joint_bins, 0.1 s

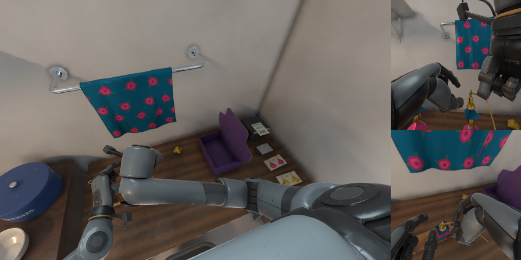R joints 25 12 -60 115 0 -106 117, 449 63 966, 5 42 -91, 72 -64 -25, 0, tips 17 38 108, 24 49 109, 6 45 65, -13 42 58. L joints -5 61 -53 119 -76 -50 155, 454 132 977, 70 -46 -54, -71 -38 -60, 14, tips 16 -25 123, 25 -67 125, 6 -44 75, -13 -41 66. Torso joints 740. Base. Camera 124 -26 1493, 62 -22 -75, -33 -94 0

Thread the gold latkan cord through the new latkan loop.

132 128 126 127 131 128 131 0 128 128 128 128 128 128 128 128 128 128 128 128 128 126 127 128 128 127 126 37 128 128 128 128 128 128 128 128 128 128 128 128 128 128 128 128
